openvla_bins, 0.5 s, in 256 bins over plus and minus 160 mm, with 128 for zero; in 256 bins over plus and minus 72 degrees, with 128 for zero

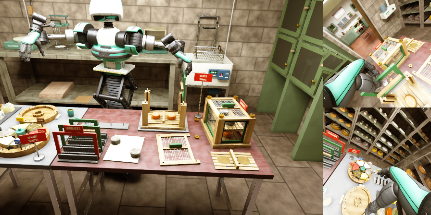R -724 -291 1251, -3 88 47, -29 44 -85, 96, tips 15 -12 123, 21 106 124, 4 106 125, -13 107 122, -28 104 102. L 134 -198 1299, -1 89 45, -98 -10 18, 3, tips 16 -38 125, 21 -57 125, 4 -55 125, -13 -52 121, -28 -53 109. Base. Camera 766, 3 -88 -47

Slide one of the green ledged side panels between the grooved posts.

128 128 128 128 128 128 255 128 128 128 128 128 128 128 128 128 128 128 128 128 128 128 128 134 131 128 128 128 2 127 128 128 128 128 128 128 128 128 128 128 128 128 128 128 128 128 128
